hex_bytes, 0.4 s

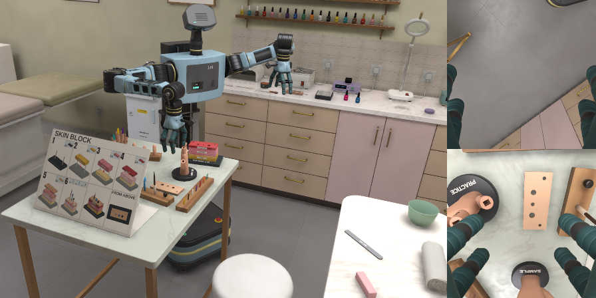R -169 621 1392, 0 100 1, -39 1 -92, 66, tips 19 -41 131, 19 41 131, -19 41 131, -19 -41 131. L 292 480 1803, 0 100 0, -39 0 92, 112, tips 19 66 131, 19 -66 131, -19 -66 131, -19 66 131. Base. Camera 809, 2 41 91, 100 -4 0

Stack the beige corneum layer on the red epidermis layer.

80D8F2C177ED80683F6978008008008008008008008008008008008008047FE7FF800800800000800800800800800800800800800800800800800800800
